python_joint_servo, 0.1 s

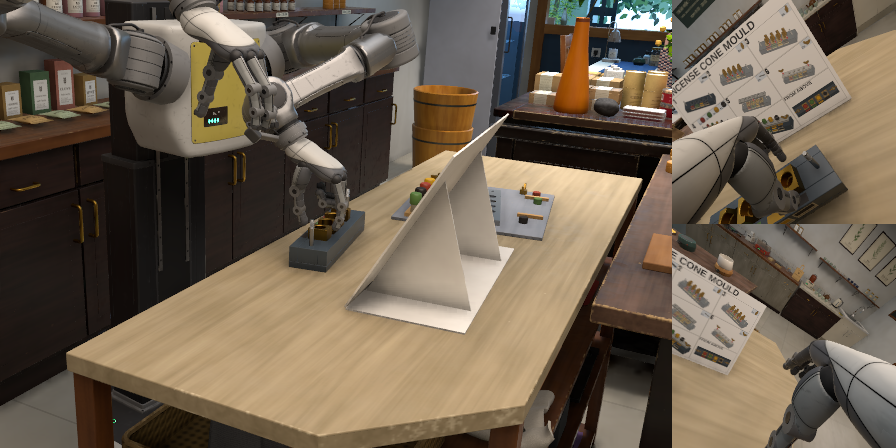R joints 92 103 -74 98 -81 67 -162, 561 -451 1144, 0 0 -100, 100 0 0, 104, tips 9 -10 133, 25 112 135, 6 113 135, -11 113 131. L joints 103 9 -92 104 68 -94 138, 523 -186 914, 1 0 -100, -94 -33 0, 29, tips 13 -20 134, 16 -82 136, 6 -47 80, -11 -43 71. Torso joints 649. Base. Camera 1300 -1254 1337, -54 78 -31, 81 58 4
right.servo_j([1.601, 1.796, -1.298, 1.712, -1.420, 1.173, -2.827])
right.gripper.move(0.104)
right.move_thumb(0.009, -0.010, 0.133)
right.move_index(0.025, 0.112, 0.135)
right.move_middle(0.006, 0.113, 0.135)
right.move_ring(-0.011, 0.113, 0.131)
left.servo_j([1.802, 0.154, -1.603, 1.823, 1.190, -1.643, 2.401])
left.gripper.move(0.029)
left.move_thumb(0.013, -0.020, 0.134)
left.move_index(0.016, -0.082, 0.136)
left.move_middle(0.006, -0.047, 0.080)
left.move_ring(-0.011, -0.043, 0.071)
torso.move(0.649)
base.move(0.000, 0.000, 0.000)

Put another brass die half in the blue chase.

right.servo_j([1.603, 1.794, -1.298, 1.712, -1.421, 1.175, -2.825])
right.move_middle(0.007, 0.113, 0.135)
left.servo_j([1.820, 0.255, -1.579, 1.896, 1.218, -1.653, 2.379])
left.gripper.move(0.028)
left.move_index(0.016, -0.083, 0.136)
